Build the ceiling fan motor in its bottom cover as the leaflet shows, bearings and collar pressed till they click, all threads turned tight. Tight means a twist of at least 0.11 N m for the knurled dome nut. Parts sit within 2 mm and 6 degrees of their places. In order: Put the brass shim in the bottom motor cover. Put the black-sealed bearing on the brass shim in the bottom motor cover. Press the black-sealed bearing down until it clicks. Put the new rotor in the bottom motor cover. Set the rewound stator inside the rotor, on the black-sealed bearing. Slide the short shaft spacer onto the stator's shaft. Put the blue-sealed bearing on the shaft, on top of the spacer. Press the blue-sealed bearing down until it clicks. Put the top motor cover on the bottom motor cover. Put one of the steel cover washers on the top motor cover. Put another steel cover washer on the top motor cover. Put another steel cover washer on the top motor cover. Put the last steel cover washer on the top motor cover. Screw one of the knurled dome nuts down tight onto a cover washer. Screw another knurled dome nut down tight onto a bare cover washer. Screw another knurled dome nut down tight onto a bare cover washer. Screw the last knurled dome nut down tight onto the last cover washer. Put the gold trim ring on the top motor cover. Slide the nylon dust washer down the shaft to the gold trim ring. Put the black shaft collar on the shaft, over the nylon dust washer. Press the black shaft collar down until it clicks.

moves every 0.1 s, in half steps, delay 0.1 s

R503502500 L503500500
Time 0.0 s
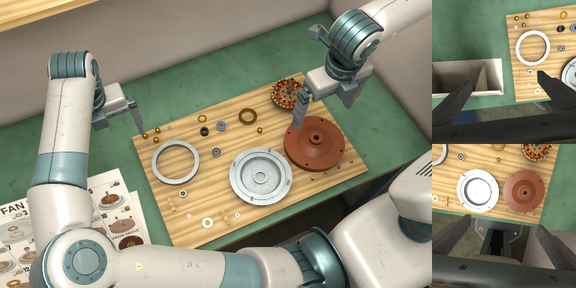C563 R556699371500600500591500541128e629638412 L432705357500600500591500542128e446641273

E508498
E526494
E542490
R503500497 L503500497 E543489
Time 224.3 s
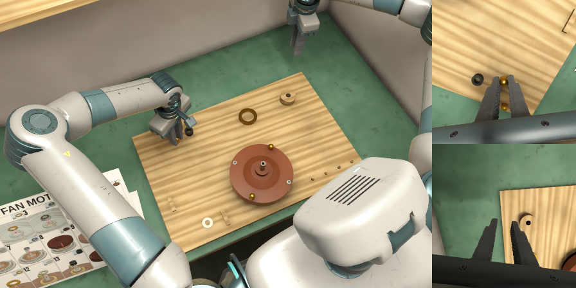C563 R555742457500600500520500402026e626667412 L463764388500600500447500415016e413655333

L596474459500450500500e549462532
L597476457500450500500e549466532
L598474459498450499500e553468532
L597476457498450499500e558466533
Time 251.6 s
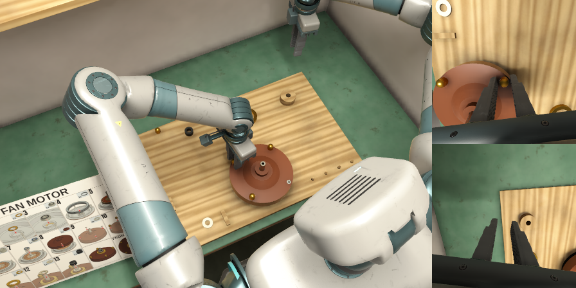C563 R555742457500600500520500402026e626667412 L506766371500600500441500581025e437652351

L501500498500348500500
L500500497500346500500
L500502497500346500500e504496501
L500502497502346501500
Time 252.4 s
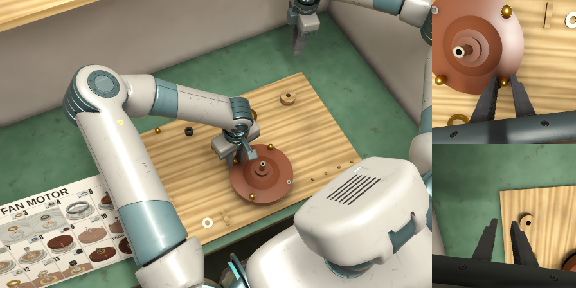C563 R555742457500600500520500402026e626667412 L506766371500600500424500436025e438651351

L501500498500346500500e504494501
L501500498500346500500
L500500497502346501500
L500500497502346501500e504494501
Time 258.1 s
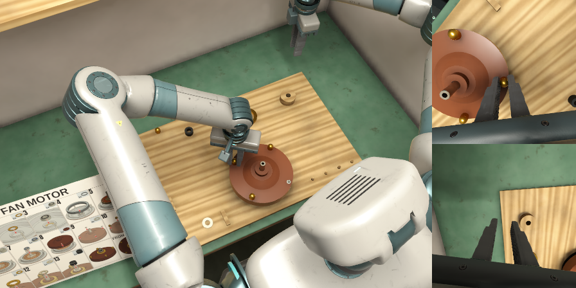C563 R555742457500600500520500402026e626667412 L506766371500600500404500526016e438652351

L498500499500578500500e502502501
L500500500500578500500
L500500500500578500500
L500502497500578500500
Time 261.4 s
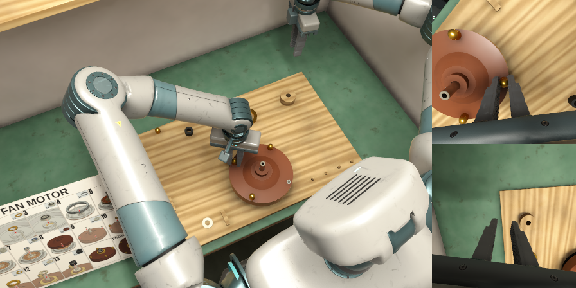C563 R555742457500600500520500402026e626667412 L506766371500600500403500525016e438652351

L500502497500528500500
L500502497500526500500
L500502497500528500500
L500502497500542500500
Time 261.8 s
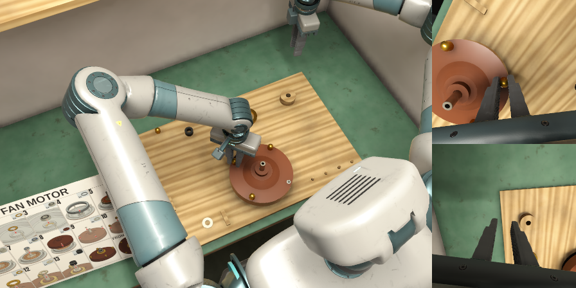C563 R555742457500600500520500402026e626667412 L506766371500600500409500542016e437652351

L500502497500558500500e500498500
L500502497500570500500
L500500497500574500500
L501500498500562500500
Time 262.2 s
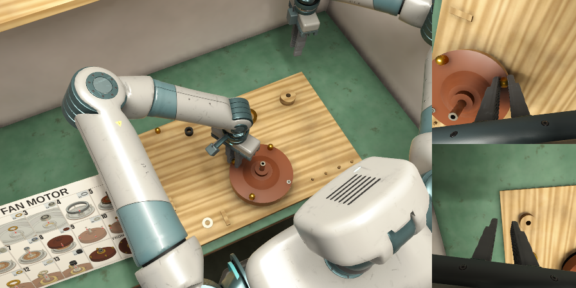C563 R555742457500600500520500402026e626667412 L505766371500600500423500564016e437652351

L501500498500548500500
L501500498500536500500
L500500497500530500500
L500500497500526500500
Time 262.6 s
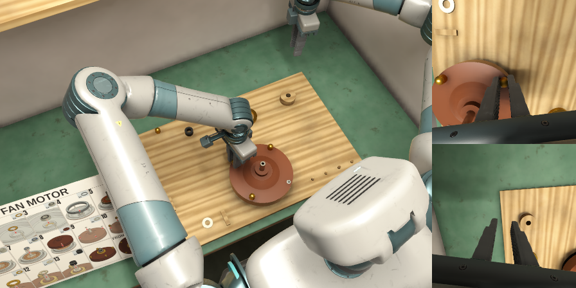C563 R555742457500600500520500402026e626667412 L505766371500600500443500582016e437653351

L500500497501524498500
L500500497501518498500
hold
hold
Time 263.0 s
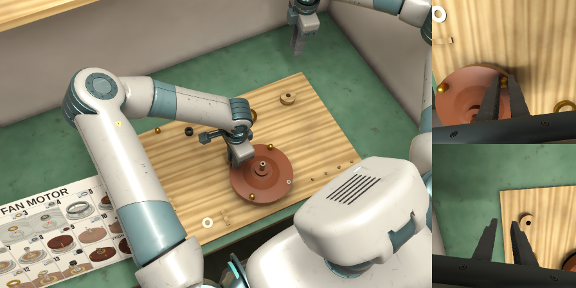C563 R555742457500600500520500402026e626667412 L505766371500600500455500589016e437653351

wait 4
L501500498
hold
hold
L501498498500454500510e504494501
L501498498500408500509
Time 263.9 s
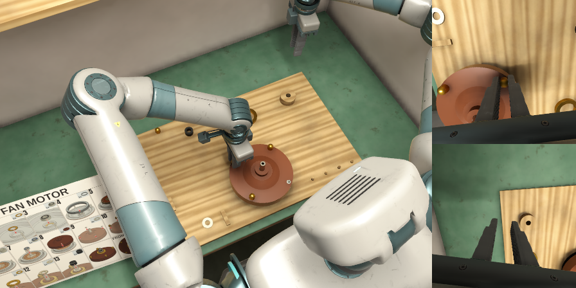C563 R555742457500600500520500402026e626667412 L505766371500600500458500591016e437653351

L500500497500368500500e509492502
L500500497500354500500
L500500497500348500500
L500500497500346500500e504496501
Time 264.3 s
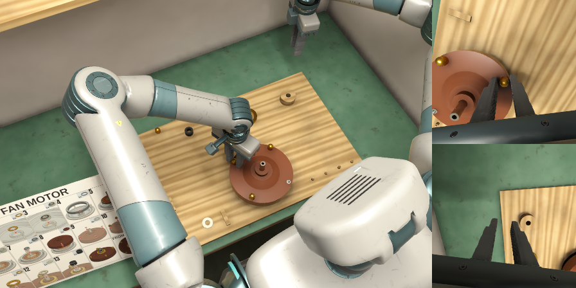C563 R555742457500600500520500402026e626667412 L506766371500600500416500554025e438652351

L500502497500346500500
L498502499500362500500
L498502499500438500500e500500500
L498500499500524500475
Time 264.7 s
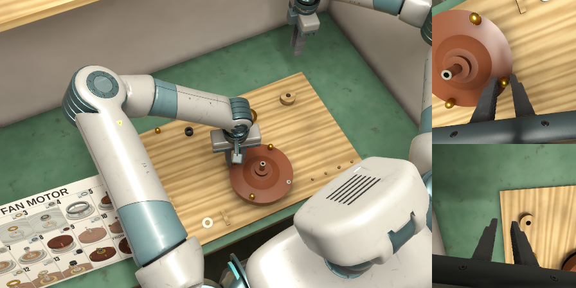C563 R555742457500600500520500402026e626667412 L506766371500600500403500475025e438652351

L500500497500578500500
L500500497500592500500e500500500
L500500497500588500500
L500500497500580500500
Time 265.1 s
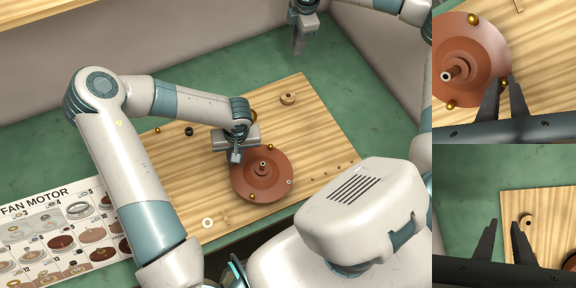C563 R555742457500600500520500402026e626667412 L506766371500600500400500494016e438652351

L500500497500564500500
L500500497500548500500
L500502497500536500500
L500502497500528500500
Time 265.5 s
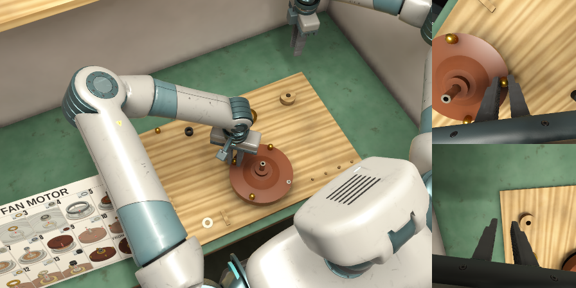C563 R555742457500600500520500402026e626667412 L506766371500600500405500531016e438652351

L500502497500526500500
L501502498500528500500e502498501
L501502498500542500500
L501500498501558498500
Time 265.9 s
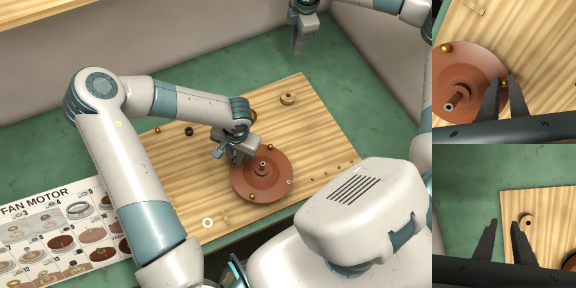C563 R555742457500600500520500402026e626667412 L505766371500600500410500544016e437652351

L500500497501570498500
L500500497501574498500e497500498
L500500497500562500500
L500502497500548500500
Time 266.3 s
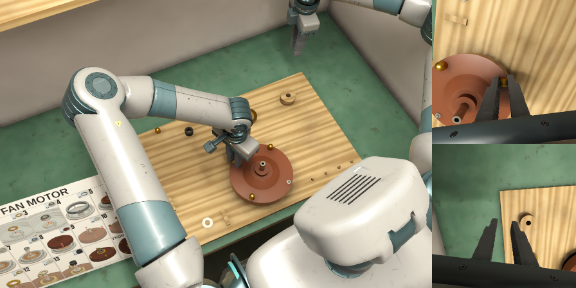C563 R555742457500600500520500402026e626667412 L506766371500600500430500571016e437652351

L500502497500536500500
L500502497500530500500
L500502497500526500500
L500502497500524500500
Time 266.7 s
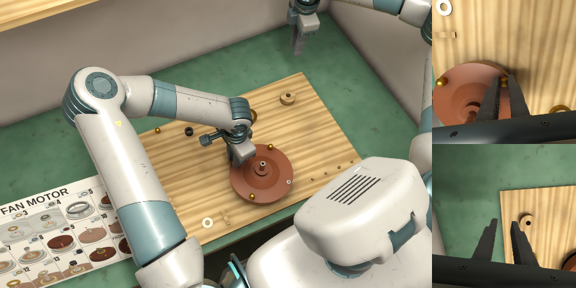C563 R555742457500600500520500402026e626667412 L505766371500600500449500586016e437652351

L501502498500518500500
hold
hold
hold
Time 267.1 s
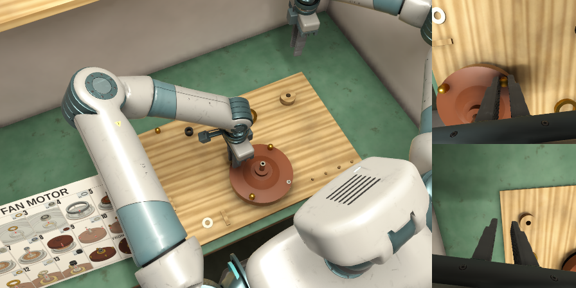C563 R555742457500600500520500402026e626667412 L505766371500600500458500591016e437652351

hold
L500500497500514500500
L500500497500526500500
L500500497500526500500
hold
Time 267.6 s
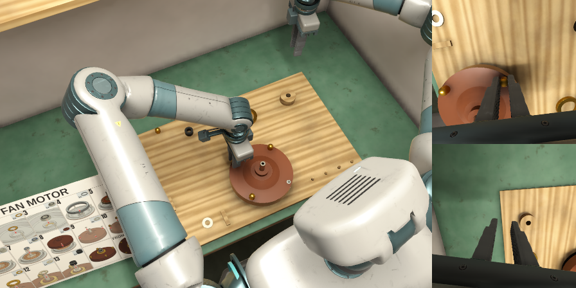C563 R555742457500600500520500402026e626667412 L505766371500600500463500593016e437653351

hold
hold
hold
L501502498500502500512
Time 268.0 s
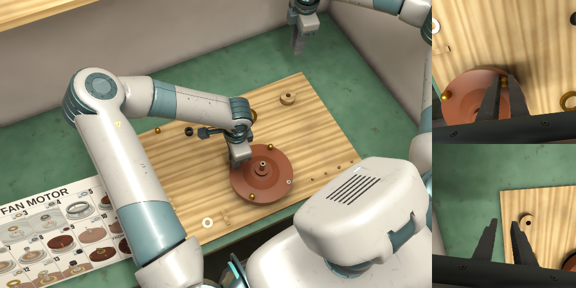C563 R555742457500600500520500402026e626667412 L505766371500600500470500595015e437653351

hold
hold
L500500497
hold
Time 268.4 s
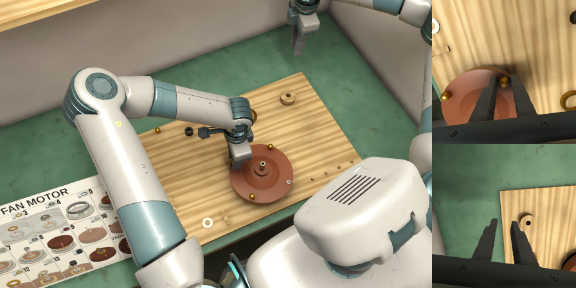C563 R555742457500600500520500402026e626667412 L506766371500600500470500596027e437653351

hold
L498480499500494500500
L496460499500488500500e492468487
L484452508500476500500e487458480
L469458514500466500500e478466476
L448476526500458500500
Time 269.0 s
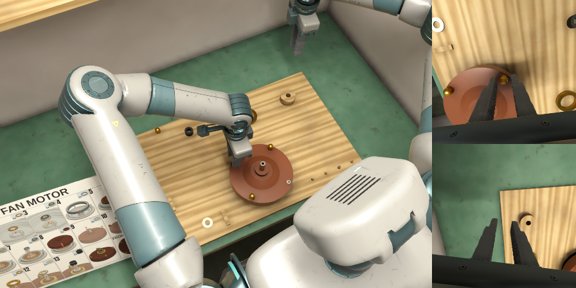C563 R555742457500600500520500402026e626667412 L505761371500600500465500594027e436649350

L432492534500454500500
L428504536500454500500
L429508534500454500500
L434510535502454501500
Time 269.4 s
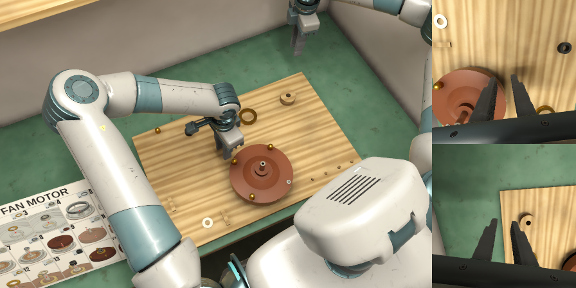C563 R555742457500600500520500402026e626667412 L498758375500600499447501585027e430647345

L432512534502452501500e470508480
L431514536502450501500e472508481
L427514538500450500500
L426514539500450500500e458538479
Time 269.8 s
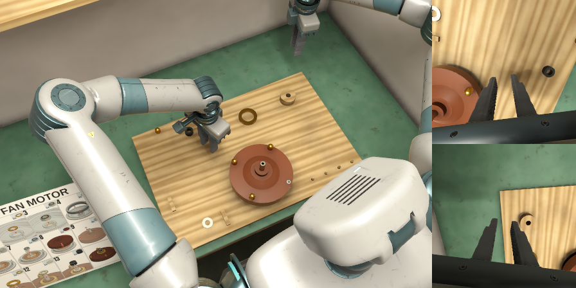C563 R555742457500600500520500402026e627667412 L485760382500600500425500566027e425649342

L423516540500450500500e455544476
L423516540502450501500
L422516541502448501500
L423516540502448501500
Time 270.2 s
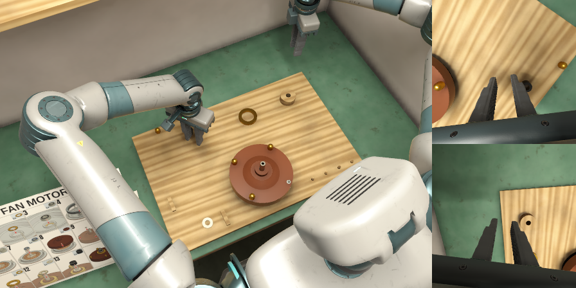C563 R555742457500600500520500402026e627667412 L474762389501600499410501543027e418654338

L423516540502448501500
L423516540502450501500
L423514540502450501500e489518494
L426514539500450500500e492516497
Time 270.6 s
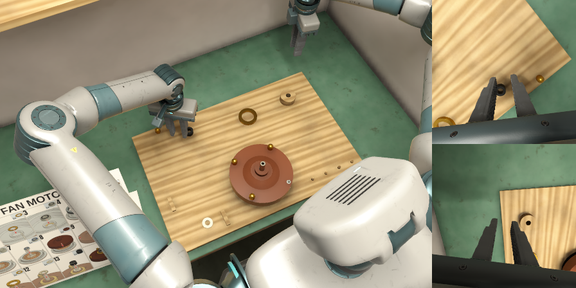C563 R555742457500600500520500402026e627667412 L463764394500600500402500519027e415658336

L431516536500450500500
L440516533502452501500
L447516528502454501500
L455520524502462501500
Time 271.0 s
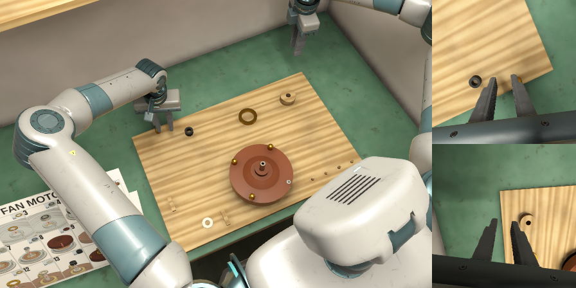C563 R555742457500600500520500402026e627667412 L451766401501600499400501492027e413661335

L461522518502472501500
L474520511
L486512505500492500500
hold
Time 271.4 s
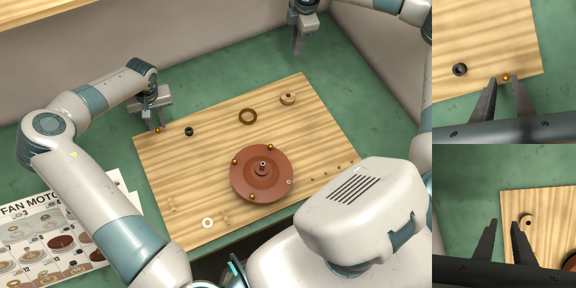C563 R555742457500600500520500402026e627667412 L444770405500600500404500471027e413664336

hold
hold
L500518500502500501500e507506508
L500536500
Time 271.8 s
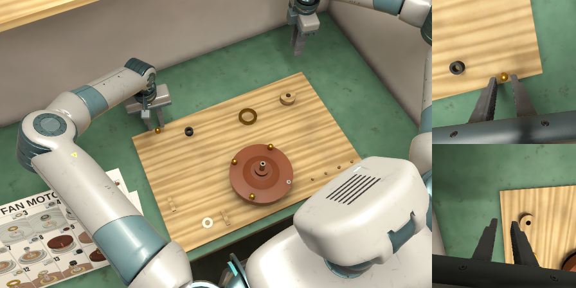C563 R555742457500600500520500402026e627667412 L443770405500600500405500470027e413665336

L500548500
L500548500
L500534500
hold
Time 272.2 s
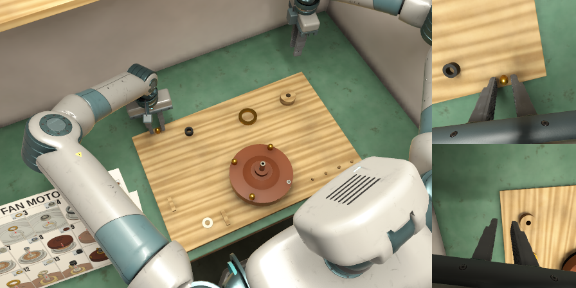C563 R555742457500600500520500402026e627667412 L443777406500600500405500470027e414668337

hold
hold
hold
L501500498500500500473
hold
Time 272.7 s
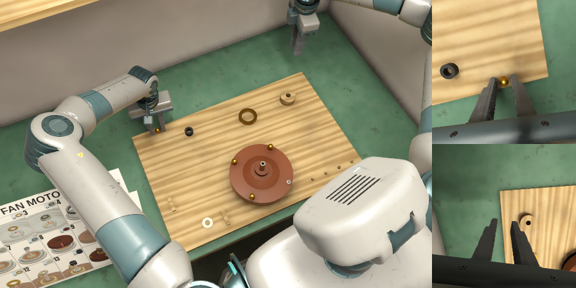C563 R555742457500600500520500402026e627667412 L443779406500600500405500470027e414669337

hold
hold
L504490495500496500500
L512470491500492500500
L526456485500482500500
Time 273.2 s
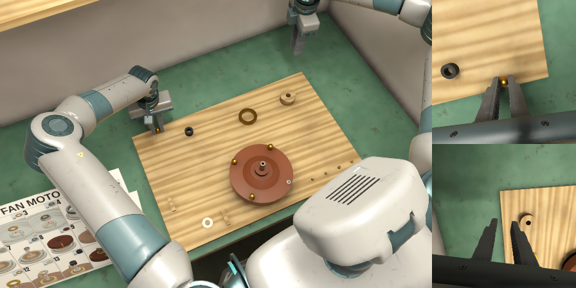C563 R555742457500600500520500402026e627667412 L443778406500600500405500469016e414669337

L542452477500472500500e494476491
L562454467500462500500
L580458457500454500500
L594460451500450500500
